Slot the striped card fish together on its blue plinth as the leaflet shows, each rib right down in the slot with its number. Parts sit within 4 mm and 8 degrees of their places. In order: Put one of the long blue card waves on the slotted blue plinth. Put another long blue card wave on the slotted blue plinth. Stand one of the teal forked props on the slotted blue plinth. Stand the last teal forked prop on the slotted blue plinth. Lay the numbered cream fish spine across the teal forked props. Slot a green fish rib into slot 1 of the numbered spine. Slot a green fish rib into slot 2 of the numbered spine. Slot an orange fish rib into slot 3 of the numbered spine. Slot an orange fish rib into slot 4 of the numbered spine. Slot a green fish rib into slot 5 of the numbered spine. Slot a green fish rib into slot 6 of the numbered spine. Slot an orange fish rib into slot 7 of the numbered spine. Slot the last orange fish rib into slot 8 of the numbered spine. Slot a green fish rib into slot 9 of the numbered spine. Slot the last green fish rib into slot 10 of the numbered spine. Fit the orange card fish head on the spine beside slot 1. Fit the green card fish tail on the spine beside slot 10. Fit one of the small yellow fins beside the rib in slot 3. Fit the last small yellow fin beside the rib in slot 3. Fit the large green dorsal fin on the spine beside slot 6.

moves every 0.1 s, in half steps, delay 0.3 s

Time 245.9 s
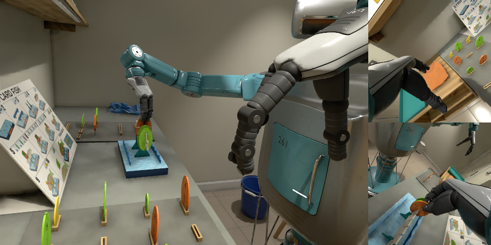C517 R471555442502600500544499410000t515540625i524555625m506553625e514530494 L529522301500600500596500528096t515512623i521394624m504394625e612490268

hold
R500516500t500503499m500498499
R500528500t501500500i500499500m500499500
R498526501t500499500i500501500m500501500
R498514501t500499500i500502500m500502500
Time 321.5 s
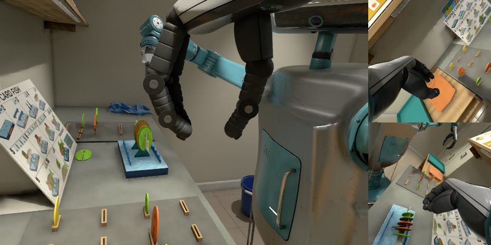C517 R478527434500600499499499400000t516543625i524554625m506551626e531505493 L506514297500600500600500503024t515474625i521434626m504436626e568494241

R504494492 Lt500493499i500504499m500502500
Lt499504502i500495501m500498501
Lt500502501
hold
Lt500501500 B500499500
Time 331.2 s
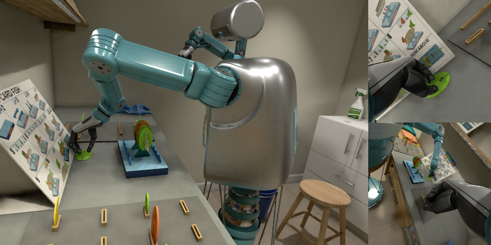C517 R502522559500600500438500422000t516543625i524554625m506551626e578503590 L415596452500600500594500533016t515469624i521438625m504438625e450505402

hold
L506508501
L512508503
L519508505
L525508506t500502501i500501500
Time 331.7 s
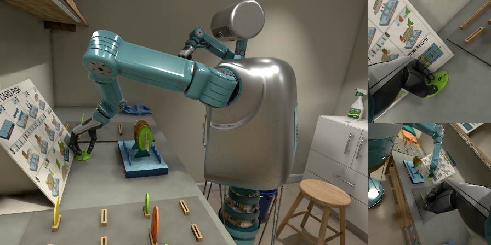C517 R502522559500600500438500422000t516543625i524554625m506551626e578503590 L415597452500600500594500533015t515468624i521437625m504438625e450506403

L525508506i500502500
L525508506
L525508506
L519508505e498506501
L512508503t500499500i500503500e498508501
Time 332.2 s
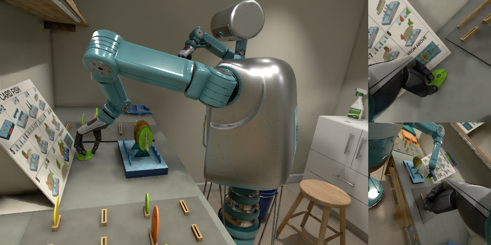C517 R502522559500600500438500422000t516543625i524554625m506551626e578503590 L420597454499600500594501533017t515469625i521436626m504438625e450505404

L507506499e499506498
L504502499
L502494499
L502482499
L500472500i500499500
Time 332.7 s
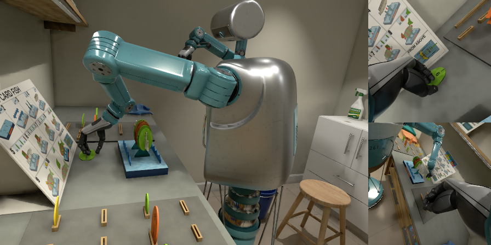C517 R502522559500600500438500422000t516543625i524554625m506551626e578503590 L422596455499600500594501533015t515469625i521439625m504438625e450506404

L500474500
L500482500
L500492500i500499500
hold
hold
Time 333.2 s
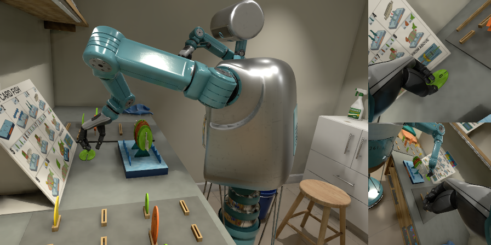C517 R502522559500600500438500422000t516543625i524554625m506551626e578503590 L422591454500600500594500533015t515469625i521439626m504438625e451503402

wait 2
L496506498
L490512497
L483520495
L481524495
L483522495
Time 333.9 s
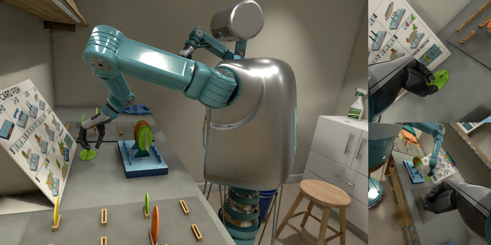C517 R502522559500600500438500422000t516543625i524554625m506551626e578503590 L421592454500600500594500533016t515469625i521438626m504438625e451503402

L490518497
L496514498
L499510498
L500512497500498500500
Lt501500500
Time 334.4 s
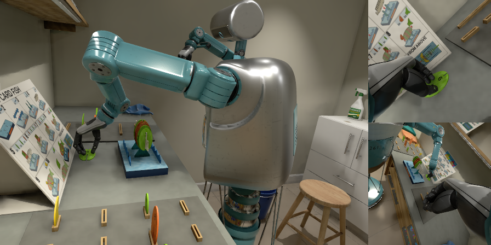C517 R503522559499600500438500422000t516543625i524554625m506551626e578503590 L418596454500600500594500533016t514469625i521438626m504438625e450506403

L504510499
L508510501t502500500
L514510502t502501500
L518510504
L522510505
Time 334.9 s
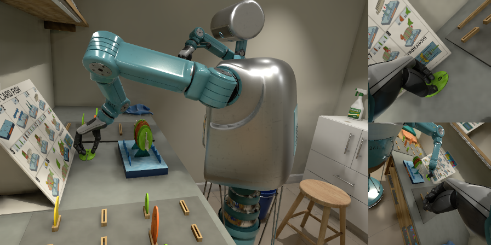C517 R502522559500600500438500422000t516543625i524554625m506551626e578503590 L418596454500600500594500534015t514468624i521437626m504438625e450506403

L522510505
L520510502t500502500i500502499
L517510502
Lt499500500
Li499502500
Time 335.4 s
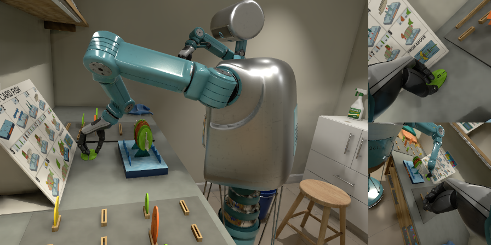C517 R502522559500600500438500422000t516543625i524554625m506551626e578503590 L422597455499600500594501534017t516469624i521437625m504438625e450506404

L504502499
L502494499i500500501
L498482497i500499501
L493470498
L493470498i500499500
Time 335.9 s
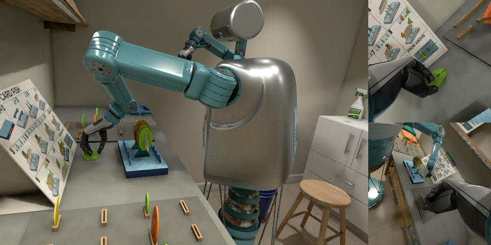C517 R502522559500600500438500422000t516543625i524554625m506551626e578503590 L424596455500600500594500534015t515469624i521439625m504438625e450506404

L492476499
L494488499
hold
hold
hold
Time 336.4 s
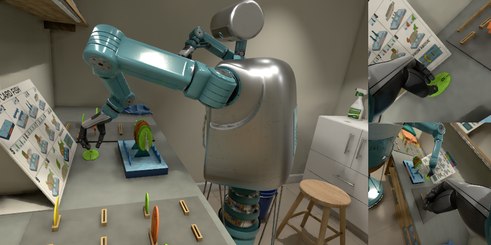C517 R502522559500600500438500422000t516543625i524554625m506551626e578503590 L422590454500600500594500534016t515469624i521438625m504438625e451502402

hold
Lt500501501i500498501
Lt500510502i500487502m500508494
Lt500525502i498472502m501518476
Lt500535499i495465498m502519459
Lt500532497i495471496m502508462
Lm501501479
Lm500500493
Lm500500495
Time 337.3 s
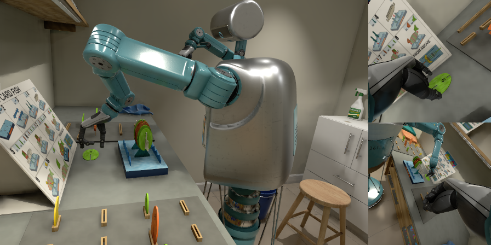C517 R502522559500600500438500422000t516543625i524554625m506551626e578503590 L422590454500600500594500534052t515498626i517405627m506458591e451502402

Lm500499496
Lt500498501i499503501
L495502497499500498500t500490501i499511501
L489504493496500498500t500485501i500516500
L489504493496500498500i500513496
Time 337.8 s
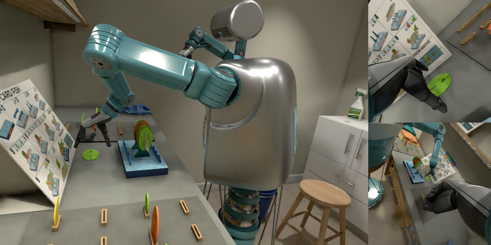C517 R502522559500600500438500422000t516543625i524554625m506551626e578503590 L422590454500600500594500534071t515512623i515395624m506457575e451502402

L495502497497500500500
Li500504494
Lt500500497i500502496
Lt500499497
Lt500496494
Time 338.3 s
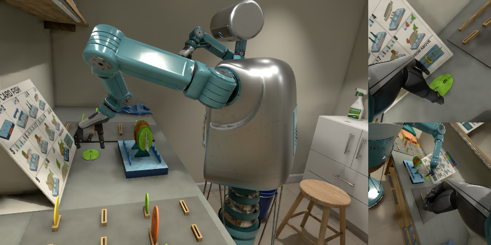C517 R502522559500600500438500422000t516543625i524554625m506551626e578503590 L420591453501600498594500534045t515495625i515413621m506456574e451502403

Lt500495501i500505500m500500499
Lt500501500i500499500m500501500
Lt500499496i500499500m500500501
L498502501t498500495m500500501
L498506501t500499496
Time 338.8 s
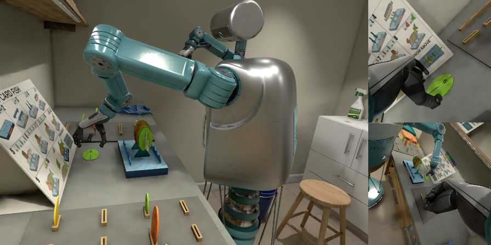C517 R502522559500600500438500422000t516543625i524554625m506551626e578503590 L420591453501600498594500534040t515492622i515417618m506456574e451502403

L498512501
L497520500
L497528500497498500500
L498530501
L498524501
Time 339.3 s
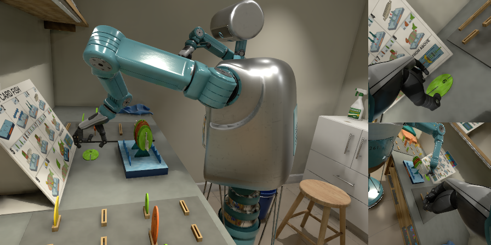C517 R502522559500600500438500422000t516543625i524554625m506551626e578503590 L420593453501600498594500534040t515491617i515415618m506457575e450504403

L500518500
L500514500
L500510500
L502508499
L500508497t500501500
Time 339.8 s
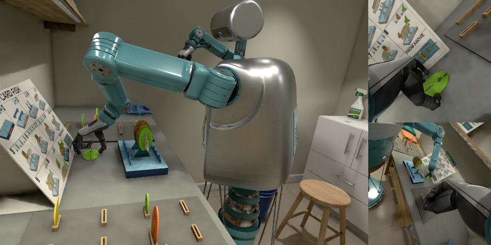C517 R502522559500600500438500422000t516543625i524554625m506551626e578503590 L419599454501600496594500535040t516491617i515415618m506457575e450507406

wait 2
Li500500499
L502510499t500495493i500504493
L502512499i500504493
L499510498t501495493i501504493
L500506500t501496496i501504496
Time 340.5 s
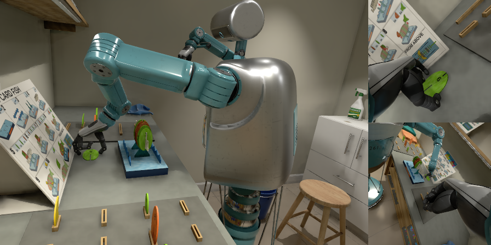C517 R502522559500600500438500422000t516543625i524554625m506551626e578503590 L420599454501600497594500535038t515490615i515417615m506457575e449507406

L500504500t500498501i500502500m500500499
L500506500t500495500i500505499m500500497
Lt501494499i501507498
Lt501496499i501504499m500500497
Lm500500497
Lm500500497
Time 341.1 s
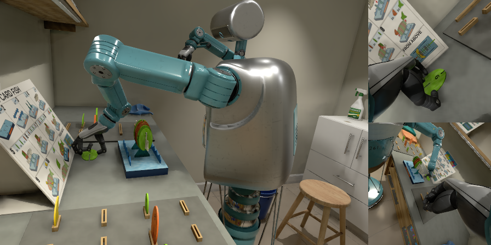C517 R502522559500600500438500422000t516543625i524554625m506551626e578503590 L419601453501600496594501535031t515486609i516422608m506456572e449508407

Lm500500497
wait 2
Lm500500499
hold
Lm500499499
Lm500499499
Lm500500499
Lm500500499
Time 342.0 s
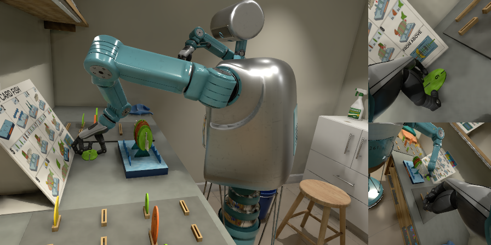C517 R502522559500600500438500422000t516543625i524554625m506551626e578503590 L419601453500600496594501535032t516486609i516422608m506456566e449508407

Lm500500499
Lm500500499
hold
Lm500500499
L501502502
L501498502i500503500
L501492502t500496499
L500486500
L500482500t500497498i501503498
L500482500t500501498i500499499m500501509
L500484500
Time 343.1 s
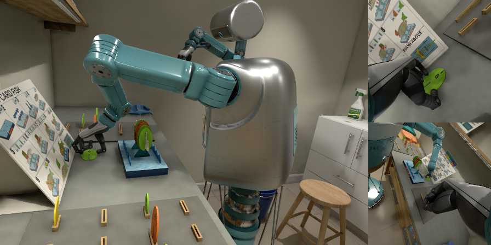C517 R502522559500600500438500422000t516543625i524554625m506551626e578503590 L420600454501600496594501535027t516482608i516424608m506456564e449507406

L499488498t500502500
Lm500499503
L500500500
L500500500t500501500i500499500m500500501
L500500497t499505505i499494506
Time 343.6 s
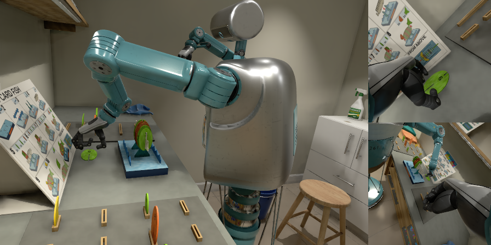C517 R502522559500600500438500422000t516543625i524554625m506551626e578503590 L420596453501600496594500535028t516483607i516423607m506456574e450505405

L501500494
L501502489501500502500
L502504486504500502500
L504504482
L502504480504500502500t500500501
L502504483
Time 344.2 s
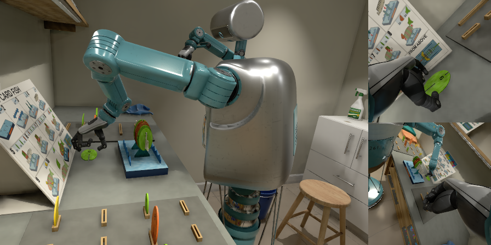C517 R502522559500600500438500422000t516543625i524554625m506551626e578503590 L420596452500600497594501535036t515488612i515417613m506456574e450505403

L500504487
hold
hold
hold
hold
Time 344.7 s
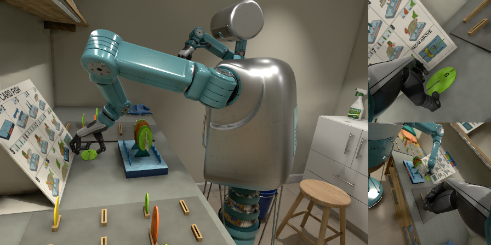C517 R502522559500600500438500422000t516543625i524554625m506551626e578503590 L420597448499600499594501535036t515489613i515417613m506456574e451506399

hold
L500504500
L501510502501500502500
L502516503
L504518502
L501514502500498500500
L500510500
hold
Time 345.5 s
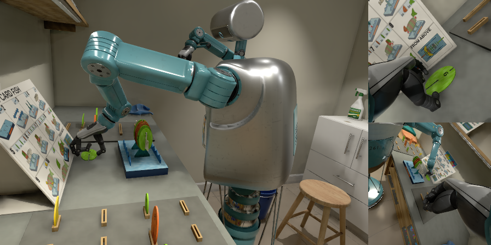C517 R502522559500600500438500422000t516543625i524554625m506551626e578503590 L420600448499600500594501535036t515489613i515417613m506456574e450507400

Lt502501501
L500508497498500501500
hold
L499508498t502501501
L499510498t502495495i501505494
L499512498
L499512498i501505496
L499508498t500499500i500499500
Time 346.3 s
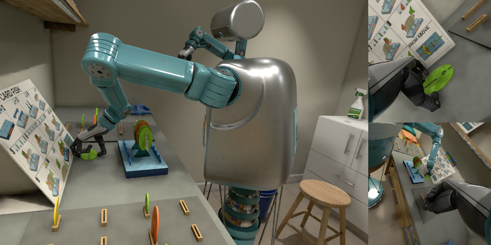C517 R503522559500600500438500422000t516543625i524554625m506551626e578503590 L421600449499600500594501535036t514488612i515418613m506456575e450508401

Lt500498500i500502500m500500499
L499508498t500497500i500504499m500500497
hold
Lt501496500i501505499m500500497
Lm500500497
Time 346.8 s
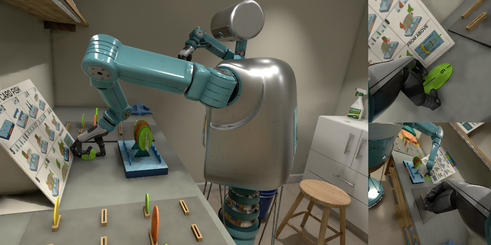C517 R503522559499600500438500422000t516543625i524554625m506551626e578503590 L420602449498600500594502535029t516484607i516422608m506456573e450508401

Lm500500497
hold
Lm500500497
hold
Lm500500497
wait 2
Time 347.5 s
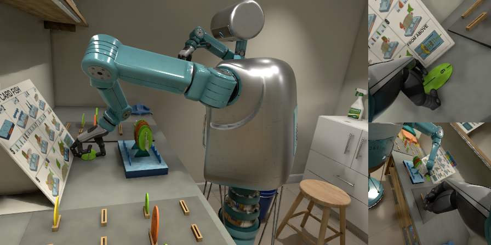C517 R503522559500600500438500422000t516543625i524554625m506551626e578503590 L420602449498600500594501535029t516484607i516422608m506456567e450508401

hold
L499504498
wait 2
L499502498
L499500498
hold
L499498498
L500494500
L500488500
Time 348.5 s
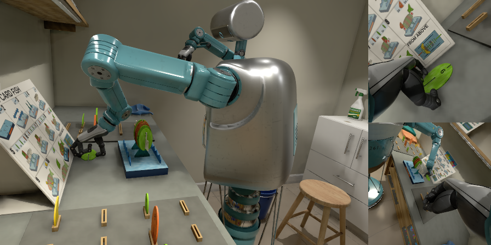C517 R502522559500600500438500422000t516543625i524554625m506551626e578503590 L420602448499600500594501535029t516484607i516422608m506456565e450508401

L500484500
L500484500
L500484500
L500482500
L500484500
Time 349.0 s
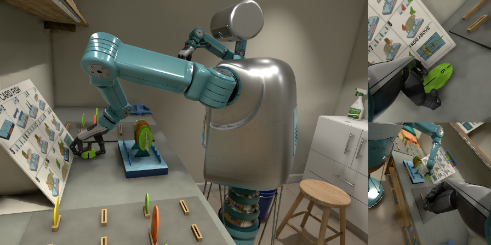C517 R502522559500600500438500422000t516543625i524554625m506551626e578503590 L420599448498600500593502535029t516484608i516422608m506456565e450506400

L500488500
hold
hold
hold
hold
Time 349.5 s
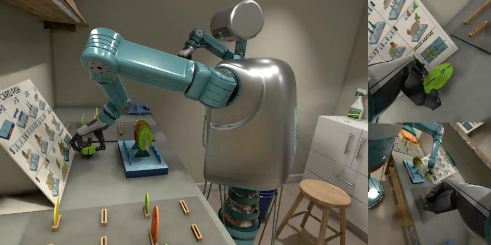C517 R502522559500600500438500422000t516543625i524554625m506551626e578503590 L420595448498600500594502535029t516484608i516422608m506456565e451504399

hold
R499500493501496502500t500502499i499500500m500499499 L500492500
R498502484504490505500t500494500i500505501m500506500 L501482502
R496504472505480509500t500486500i501511500m500513500 L505466503502502499500
R494504464506472511500t499484500i500512500m500515500 L512452506502506496500
R494506457507468512500i500509500m500510500 L528440513504514489500
R493506452507466515500 L545432521506522485500
R493506452507466515500t500498500 L555428528508528481500
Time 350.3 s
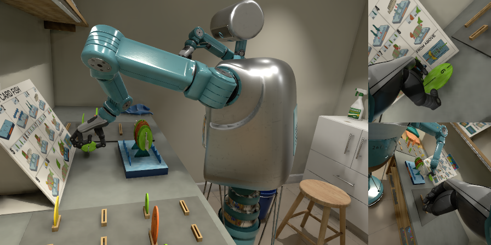C517 R502522555495600502446499416011t516535625i524561625m506560625e576503590 L421590449499600500594501534029t516484608i516422608m506456565e452501396

R494506454507466515500 L561428528508530481500t499496499m500499499
R492508455508466514500 L562428530508532478500
R491508453508466514500e475492494 L563428531508532478500e519482469
R491506453507466515500 L563430531508532478500e517484476
R492506455507464515500 L560436531508532478500
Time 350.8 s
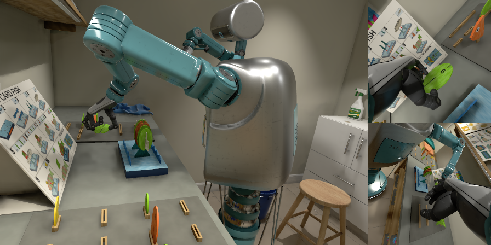C517 R499524543481598506474501403026t515526624i524567625m506567625e570504589 L435572455514599505598486513030t516484607i516422608m506456564e458491388

R492506455507464515500 L552450530510532477500
R492508455508466514500 L542468528510532477500
R491508453508466514500 L534484524510532477500
R492506455508466514500 L530496522508532478500
R492506455507466515500 L526502523508532478500
